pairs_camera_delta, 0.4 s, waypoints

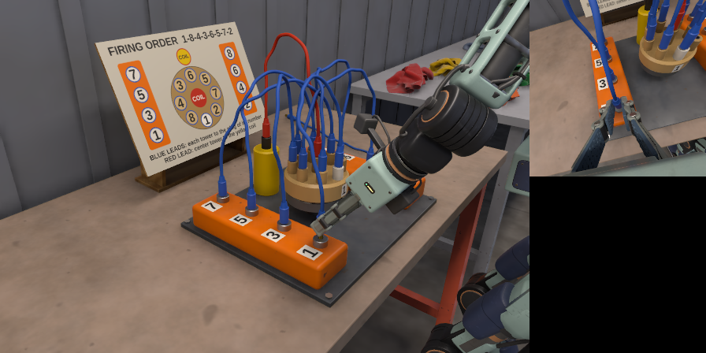R 104 75 737, -45 51 74, 66 -36 65, 16. Base. Camera 1311, 0 -89 -45

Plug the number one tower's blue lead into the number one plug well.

position x=+0 y=+17 z=+10 rotation rx=-0.6 ry=+0.8 rz=-0.6 grip=-16 | base forward=+0 left=+0 turn_left=+0.0
